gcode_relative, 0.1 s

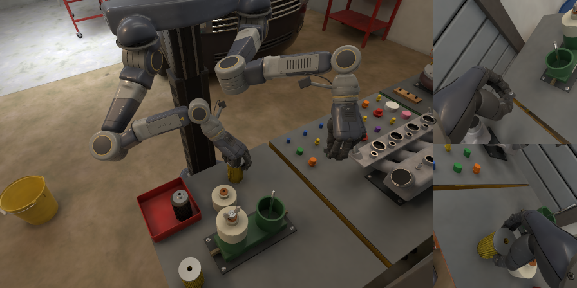R 384 -49 930, 0 0 -100, 82 57 0, 51, tips 16 14 125, 24 79 125, 6 79 125, -10 40 62, -21 40 56. L 598 131 1088, 0 0 -100, -88 47 0, 12, tips 15 -32 124, 23 -58 125, 6 -60 125, -10 -43 56, -22 -42 50. Base. Camera 880 -346 1622, -63 29 -72, 47 88 -6

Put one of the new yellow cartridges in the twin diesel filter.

T1 G91 G1 X0.1 Y0.0 Z8.8 A0.0 B0.0 C0.0 S36.0
T1 M100 (ring) 0.0 -0.1 -1.7
T2 G91 G1 X0.0 Y0.0 Z0.0 A0.0 B0.0 C0.0 S0.0
